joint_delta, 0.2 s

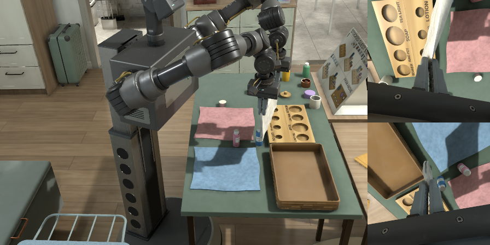R joints 121 -9 -107 92 -67 30 -82, 454 59 238, 0 0 -100, -100 -8 0, 4. L joints 129 40 -118 125 -71 23 87, 436 276 239, 0 -1 -100, -100 -8 0, 4. Torso joints 726. Base. Camera 832 -1199 1081, -41 72 -56, 89 46 -6

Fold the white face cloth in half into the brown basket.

R500502500502501499499498 L500498500500500501503496 B500500538
